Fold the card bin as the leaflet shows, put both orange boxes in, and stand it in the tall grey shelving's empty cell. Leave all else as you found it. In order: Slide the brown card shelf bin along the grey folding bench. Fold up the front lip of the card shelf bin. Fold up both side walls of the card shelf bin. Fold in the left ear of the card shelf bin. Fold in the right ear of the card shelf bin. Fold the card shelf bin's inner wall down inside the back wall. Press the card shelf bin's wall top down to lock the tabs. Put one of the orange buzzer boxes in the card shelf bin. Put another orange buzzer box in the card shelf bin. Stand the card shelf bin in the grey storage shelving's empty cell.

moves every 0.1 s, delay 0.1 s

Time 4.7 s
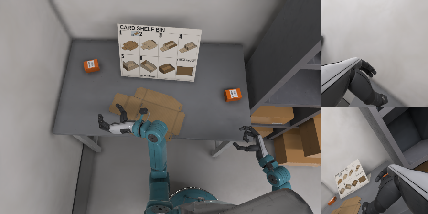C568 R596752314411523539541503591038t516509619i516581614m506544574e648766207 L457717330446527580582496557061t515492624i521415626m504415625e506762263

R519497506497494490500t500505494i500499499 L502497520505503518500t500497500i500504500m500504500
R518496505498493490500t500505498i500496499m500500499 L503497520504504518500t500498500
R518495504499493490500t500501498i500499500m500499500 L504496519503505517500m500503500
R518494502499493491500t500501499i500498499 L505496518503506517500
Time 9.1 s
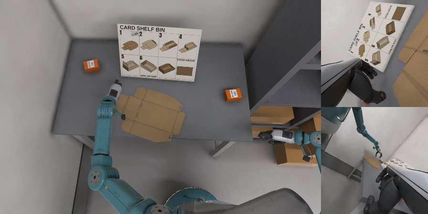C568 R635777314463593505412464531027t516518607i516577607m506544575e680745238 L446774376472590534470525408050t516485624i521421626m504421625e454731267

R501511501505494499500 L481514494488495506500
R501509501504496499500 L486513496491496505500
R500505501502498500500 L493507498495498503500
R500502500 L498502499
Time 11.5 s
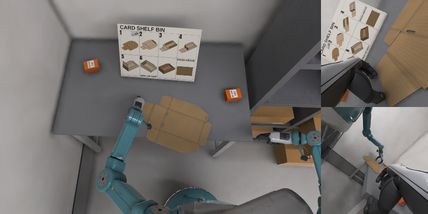C568 R635782315463593508410462521027t516518607i516577607m506544575e679746239 L477788359472595511475504403050t514486625i521421626m504421625e460741263

L525504486499498497500t506500500
L518504490499499498500
L510504494i499500500
hold
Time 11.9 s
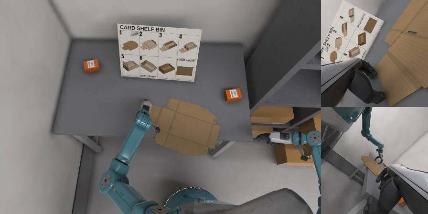C568 R635782315463593508410462521027t516518607i516577607m506544575e679746239 L487788355475596509477503403050t514485624i522420625m504421625e462744261

Lt506501500i499501501
hold
hold
L504503498500501499500t506502501
L508502496500502498500t506502501
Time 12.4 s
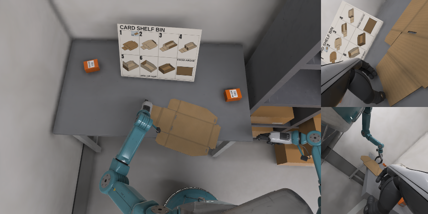C568 R635782315463593508410462521027t516518607i516577607m506544575e679746239 L487788354475596509477503403049t515485624i521421626m504421625e462744261

L514502490499500498500
L519503484499497498500
L521503480500495498500
L520503478500493498500
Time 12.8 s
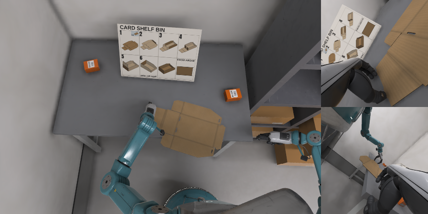C568 R635782315463593508410462521027t516518607i516577607m506544575e679746239 L494788349477597508479503402050t517486625i521421626m504421625e463747259

L519503477499493498500
L518503476499493498500t503502500
L518503476500492498500
L519503476500492498500t502502500
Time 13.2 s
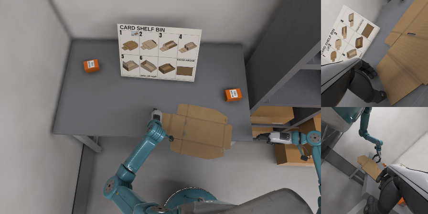C568 R635782315463593508410462521027t516518607i516577607m506544575e679746239 L502788339479598505490503401049t517485625i521421626m504421625e466751255

L520503477499492498500e509510493
L520503479499492498500t502502500
L521503480500493498500t501502500
L523503481500494499500
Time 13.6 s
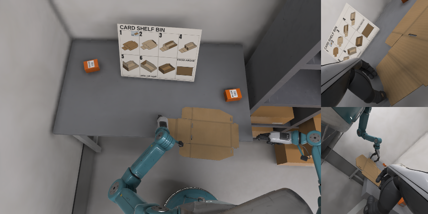C568 R635782315463593508410462521027t516518607i516577607m506544575e679746239 L509788332481598503500503400049t516485624i521421626m504421625e469754253

L525503483499494499500t502503500
L527502487499495498500t501502500
L528502490500496498500t501502500
L528502493500498498500
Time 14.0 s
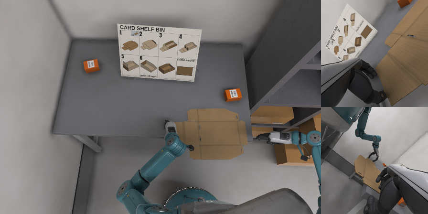C568 R635782315463593508410462521027t516518607i516577607m506544575e679746239 L521789325483599501508503400050t516486624i521421625m504421625e479760252

L529502496i501499500
L528502499499500499500t500501500
L523502500499500498500
L516502499
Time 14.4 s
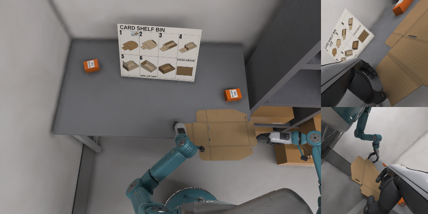C568 R635782315463593508410462521027t516518607i516577607m506544575e679746239 L531789325485599501509502400050t516486624i521421625m504421625e486762254

L509502499
L504502499500500500500
hold
Lt500501501
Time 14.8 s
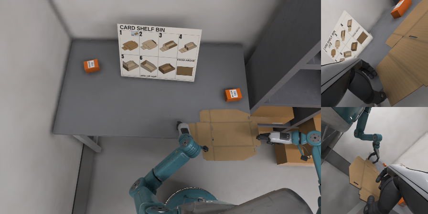C568 R635782315463593508410462521027t516518607i516577607m506544575e679746239 L535789324486599501509503400050t516486624i521421625m504421625e490763255

L500500500t500504501i501496500m500497500
L499495500t500511500i501489500m500492500
R500501501 L500488500500501500500t500518499i501481499m500486500
R500501501500499500500 L507483501500506499500t500518499i500482499m500483500
R500501500 L516482502499511498500t500516499i499488500m500483500e501494514
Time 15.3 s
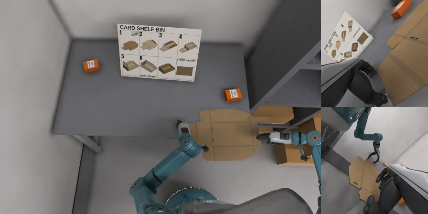C568 R635782315463593508410462521027t516518607i516577607m506544575e678746240 L535785324486599501507502400076t515499624i522406625m504410626e490762256

R500501500 L524488504498514498500t500510499i499494500m500487500
R500502501 L528495504498516498500i499495499
R500502501500499500500 L530498504499518497500
L531498505499518497500
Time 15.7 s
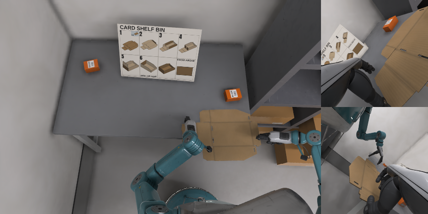C568 R635783315463593508410462520027t516518607i516577607m506544575e678746240 L544781326489599502489500401096t515512623i521397625m504395626e492761261

R500501500 L530498505498517497500
R501502501 L530498505498517497500
L531498504499518497500
R500501501500499500500 L530499504499518497500
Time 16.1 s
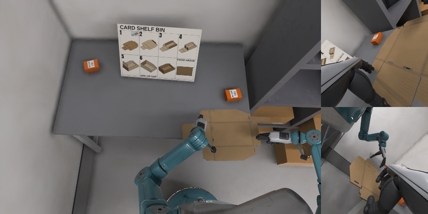C568 R636783316463593508409462519027t516518607i516577607m506544575e678746241 L559780328494600502460499408096t515512623i521394624m504394626e497758267

L530499504498518497500
R500501501 L530498505498517497500
R500502501 L531498505499517497500e506486520
L530499504499517497500e505483522
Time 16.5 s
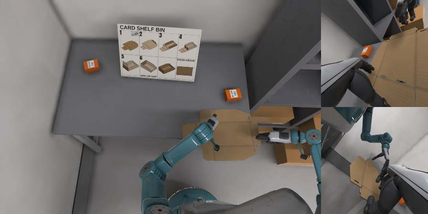C568 R635784316463593507409462519027t516518607i516577607m506544575e678746241 L571780330497600500440499420096t515512623i521394624m504394626e501756272

R500501500500499500500 L529499505499517497500
R500501500 L529498505498517497500
R501501501 L524498504499514497500
L517499502499510498500
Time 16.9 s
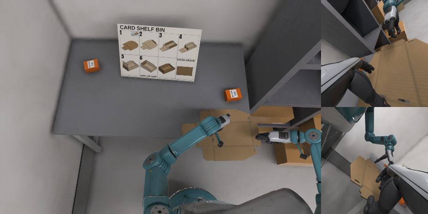C568 R635784316463593507409462518027t516518607i516577607m506544575e677746242 L584779332501600499421500438096t515512623i521394624m504394626e506749280

L508500501500505499500
L503500501500502499500
L500500500
hold
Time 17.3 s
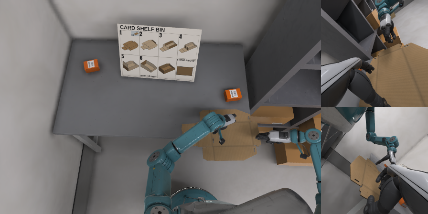C568 R636784316463593507409462518027t516518607i516577607m506544575e677746242 L589779333503600498416501446096t515512623i521394624m504394626e509747282

hold
L500500500
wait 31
R499502500 L500502500
R498513501 L500510500
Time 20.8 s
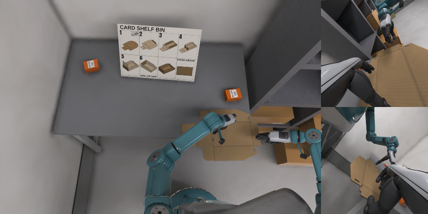C568 R636784316463593507409462518027t516518607i516577607m506544575e677746242 L589779333503600498416501446096t515512623i521394624m504394626e509747282

R496524502 L501519500
R492524502 L501522500
R487517502 L500520499
R483509501 L500516500
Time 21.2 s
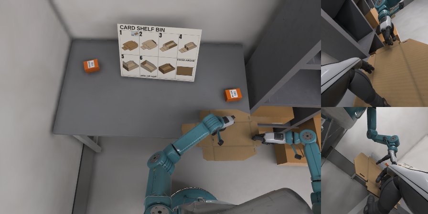C568 R633793317463593507409462518027t516518607i516577607m506544575e674748243 L589786333503600497416501446096t515512623i521394624m504394626e509749280

R482502500 L500512500
R488492500
R496484501 L499509499m500498500
R497481502 Lm500498500
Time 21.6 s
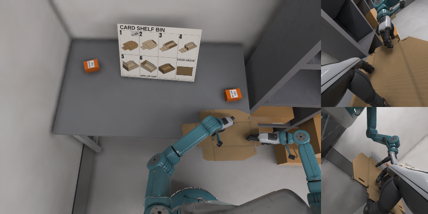C568 R627792317463593507409463518028t516517607i516577607m506544575e671750243 L589788333504600499416503446096t515513623i521394624m504395625e509750279

R493481503t500500499 Lm500497500
R490484508 L498509499m500496500
R487487512 Lt500498501
R485491513500499500500t499502498 Lm501496500
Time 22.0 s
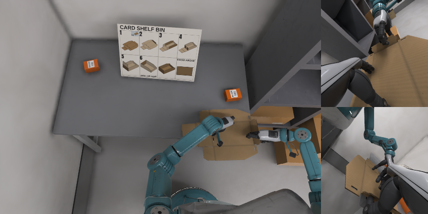C568 R624786319463593507409462518029t517516608i516577607m506544575e672749244 L589788333504600499416503446096t515513623i521394624m503395625e509750279

R484494514
R483499513t499502498 Lt500498500m501496501
R482504512
R483508508
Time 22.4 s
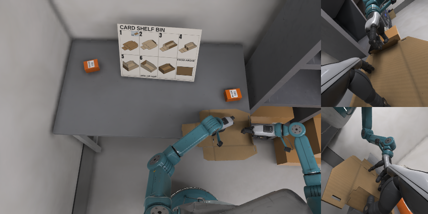C568 R617783324463593507409462517027t516518606i516577607m506544575e669749250 L589788333504600499416503446096t515512623i521394624m503394625e509750279

R485512504
R489512502 L499508499498500502500m502496500
R493511501
R497507501t500499500
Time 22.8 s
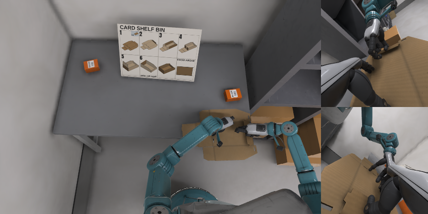C568 R612787325463593507409462517026t516519606i516577607m506544575e664750252 L589788333504600500416503446096t515512623i521394624m504394625e509750279

Rt500498500 Lt500499500
Lt500498500
Lm501498501
Lt500497500
R500503500500500500500t501498500 Lt500495501
Lm500499500
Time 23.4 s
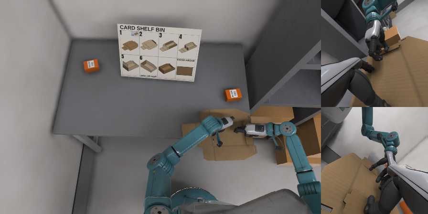C568 R611788325464593507409463517027t516518606i516577607m506544575e664751252 L589788333504600500416503446096t515511622i521394624m505392626e509750279

R503496499500503500500t501498500
R510480495499509501500
R513471489499515501500t501498500 Lm500500501
R507479481499518501500
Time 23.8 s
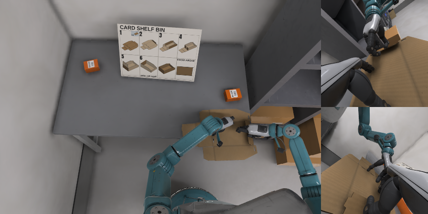C568 R614781323465593511412463528028t516517607i516577607m506544575e669751246 L589788333504600499416503446096t515511622i521394624m504392625e509750279

R498491475498519502500t500499500
R493500472498518503500t500501500
R490504470498518502500 Lm501501500
R489505469497518502500
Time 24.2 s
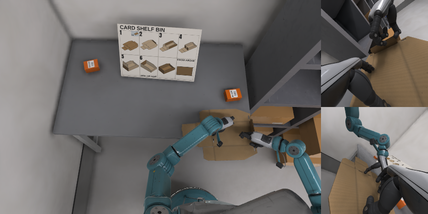C568 R613779313466592517422462550028t517517607i516577607m506544575e674752232 L589788333504600499416503446096t515511622i521394624m504392625e509750279

R490505469497518503500
R489507470497518503500
R488511473498517502500
R489520478498517501500 Lm501502501
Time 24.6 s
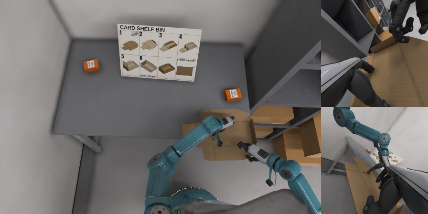C568 R607782298469592523442462572028t517517607i516577607m506544575e669756208 L589789333504600499416503446096t515511622i521394624m504392625e509750279

R490527486499516501500
R490530497499513500500
R492526509500508499500
R496514519500504500500
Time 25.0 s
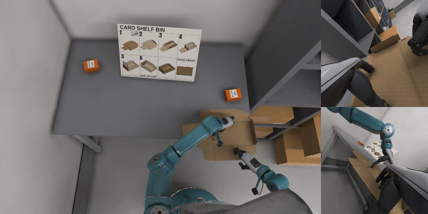C568 R603792295472592527456463582028t517517607i516577607m506544575e657761198 L589789333504600499416503446096t515511622i521394624m504392625e509750279

R499500520 Lm500503502
R500484513
R500474508 Lm500503502
R500471511t499500499
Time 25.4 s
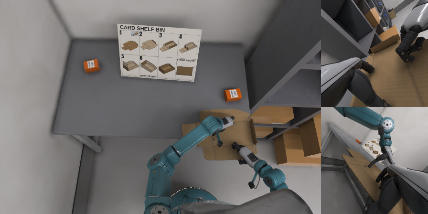C568 R603790302473592528458463583028t517517607i516577607m506544575e653764203 L589788333504600499416503446096t515511622i521394624m504393626e509750279

R500473517t499501499 Lt501496501
R500475523
R500480525 Lm502503500
R499488522t498502499e494504525
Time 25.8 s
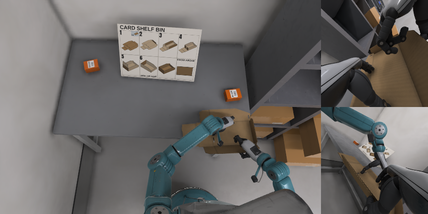C568 R603780309473592528458463583029t517516607i516577607m506544575e653765211 L589788333503600499416502446096t516510623i521394624m503393626e510750280

R500494516
R500497509t498502499
R500492503 Lm502504501
R499478497
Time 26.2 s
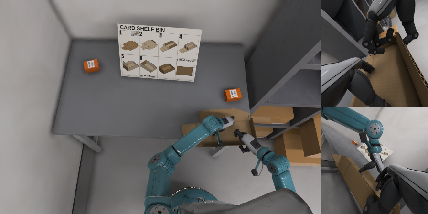C568 R603777314473592528458463583029t516516607i516577607m506544575e651766218 L589788333503600499416502446096t516510623i521394624m504393625e510750279

R498470497t499503498 L499504498
R497475504500497499500 L499494498t499496501m502505501
R496485509500496499500t500500499 L499487499t499499500
R498493506t501498501 L499488500t499503500m500501500
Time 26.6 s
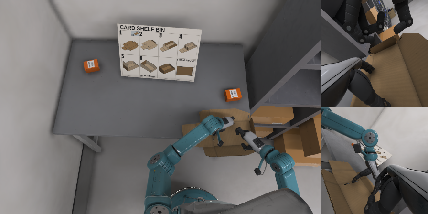C568 R601767315473592527455463581026t515519606i516577607m506544575e652765225 L589786333503600498416501446096t516507623i521394624m506397626e509750280

Lt500505500m499497499
Lt500504500
hold
R500501500
